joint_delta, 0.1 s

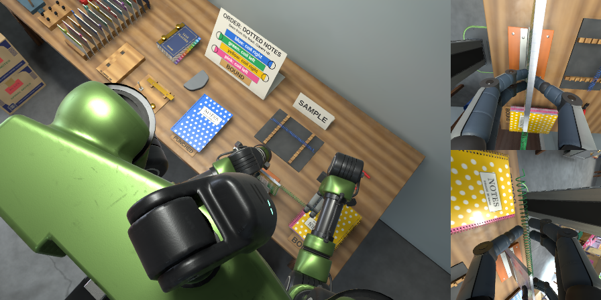R joints -18 2 96 -3 -97 -161, 378 -100 171, -61 -2 -79, -79 3 61, 8, tips 0 -13 144, 12 12 146, -12 12 146. L joints -24 -22 114 -16 -55 -154, 373 119 138, 0 -1 -100, 100 -4 0, 2, tips 0 16 143, 12 -4 144, -12 -3 145. Torso joints 826. Base. Camera 33 -53 1336, 26 23 -94, 65 -76 -1

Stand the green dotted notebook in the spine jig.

R517568379531436490492t500507497i500493498m500493497 L499499500499501501498t500481491i500513494m500511495 B500500500
